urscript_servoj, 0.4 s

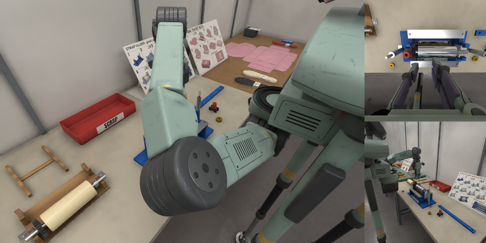R joints -85 107 53 128 52 105 -53, 505 74 1023, 0 -1 -100, -1 -100 1, 31. Torso joints 604. Base. Camera 195 463 1385, 44 -62 -65, -81 -59 3
servoj([-1.4901, 1.8753, 0.9254, 2.2313, 0.9063, 1.8399, -0.9274])
rq_move(188)
set_torso([0.604])
set_base([0.000, 0.000, 0.0000])

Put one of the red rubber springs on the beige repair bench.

servoj([-1.6145, 1.8555, 1.0639, 2.2250, 1.0291, 1.7747, -0.7292])
set_base([0.000, 0.000, 0.0001])
